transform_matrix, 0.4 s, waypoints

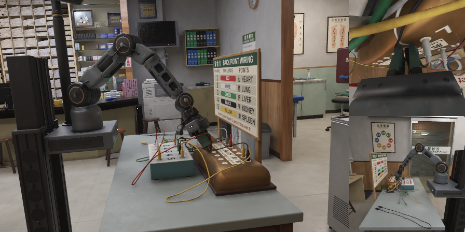R 568 -256 98, 41 -29 -87, 58 82 0, 12. Base. Camera 323 -1284 390, 11 98 -16, 99 -12 -6
matrix: -0.708 0.578 0.405 0.568 0.503 0.816 -0.285 -0.256 -0.496 0.002 -0.869 0.098; gripper: 0.012
base: 0.000 0.000 0.000

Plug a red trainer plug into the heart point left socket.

matrix: -0.708 0.579 0.405 0.566 0.502 0.816 -0.288 -0.254 -0.497 -0.001 -0.867 0.103; gripper: 0.022
